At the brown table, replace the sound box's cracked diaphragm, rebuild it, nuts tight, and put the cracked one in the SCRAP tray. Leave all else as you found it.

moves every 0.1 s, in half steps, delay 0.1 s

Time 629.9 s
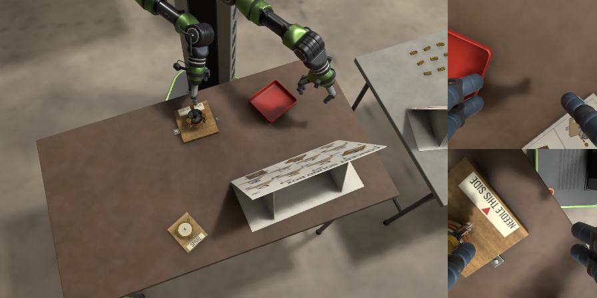C566 R479808449500600500521500598092t500445645i512554647m488554647e419744524 L585798439500600500587500451075t500547645i512455647m488455647e511743511

R537498465t500499500
R524500457
R492500461
R458500473
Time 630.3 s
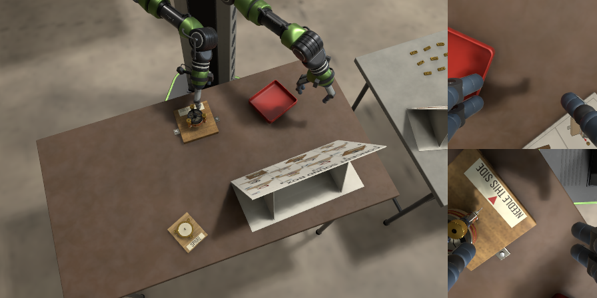C566 R483808443500600500522500598092t500445645i512554647m488554647e424744519 L585798438500600500587500451075t500547645i512455647m488455647e511743511

R442498489
R467498502
R504498511
R530500522
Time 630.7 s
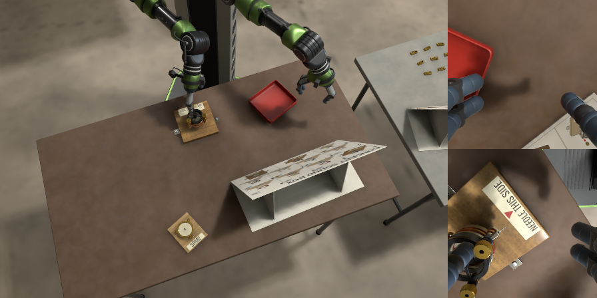C566 R476808441500600500522500598093t500444645i512554647m488554647e421744521 L584798439500600500587500451075t500547645i512455647m488455647e511742511

R536500533
R513500542t500504501
R486498548t500506501
R479500538t500506501
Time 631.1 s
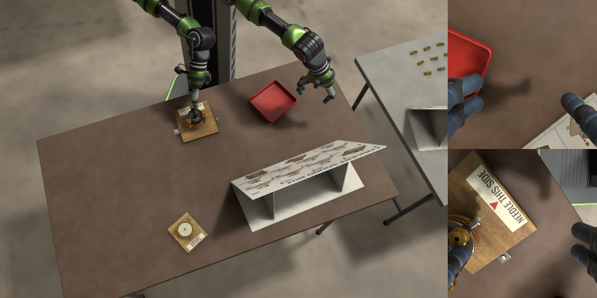C566 R481808446500600500521500598096t500441645i512554647m488554647e422744521 L585798438500600500587500451075t500547645i512455647m488455647e511743511

R487500519t500505501
R515500489t500502500
R539498465t500499500
R524500457
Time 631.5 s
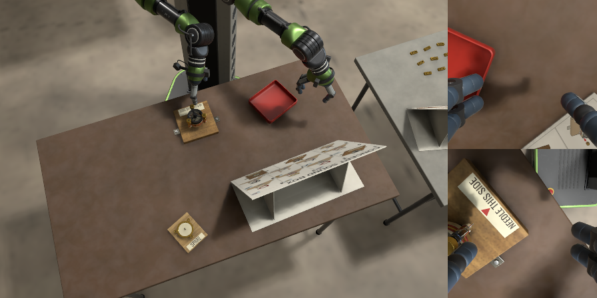C566 R481808448500600500522500598091t500447646i512554647m488554647e420744524 L584798439500600500587500451075t500547645i512455647m488455647e511742511

R492500461
R458500473
R444498488
R467498502
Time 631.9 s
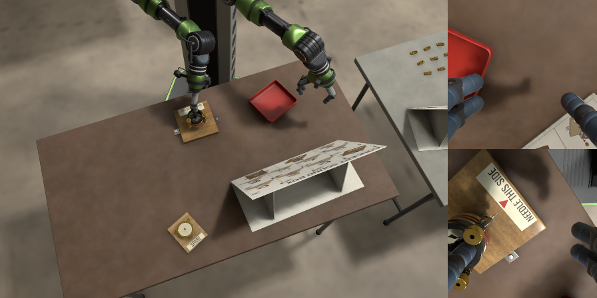C566 R479808441500600500522500598092t500445646i512554647m488554647e423744520 L585798438500600500587500451075t500547645i512455647m488455647e511743511

R504498511
R530500522
R536500533t500501500
R512500544
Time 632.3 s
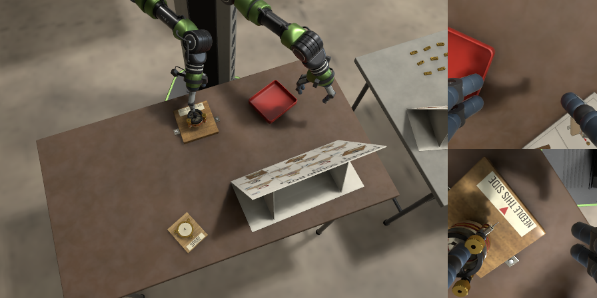C566 R479808443500600500522500598097t500440645i512554647m488554647e422744521 L584798439500600500587500451075t500547645i512455647m488455647e511743511

R486498548t500506500
R479500538
R487500519t500505500
R515500489
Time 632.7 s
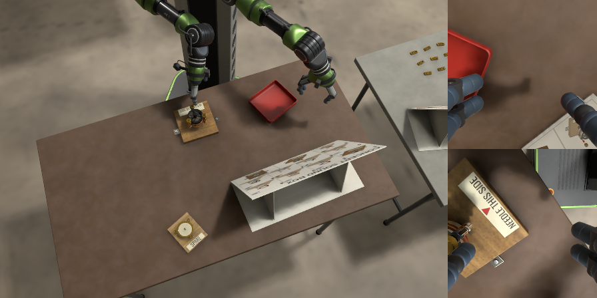C566 R479808450500600500521500598092t500446645i512554647m488554647e419744525 L585798439500600500587500451075t500547645i512455647m488455647e511742511

R539498465t500499500
R526500456
R493500458
R458500473
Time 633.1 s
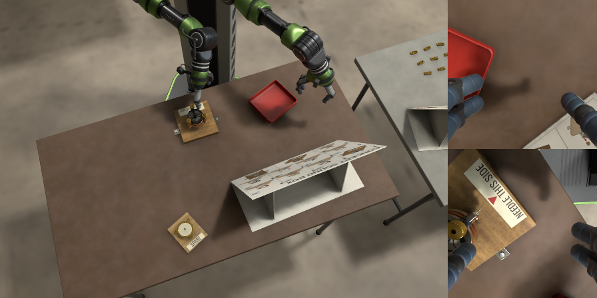C566 R483808444500600500522500598092t500446645i512554647m488554647e424744520 L584798439500600500587500451075t500547645i512455647m488455647e511743511

R442498489
R467498502
R504498511
R530500522
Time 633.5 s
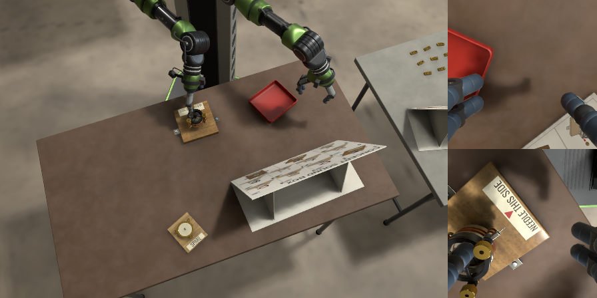C566 R476808441500600500522500598093t500445645i512554647m488554647e421744521 L584798439500600500587500451075t500547645i512455647m488455647e511742511

R536500533t500501501
R514498544
R486498548t500506501
R479500538t500506501
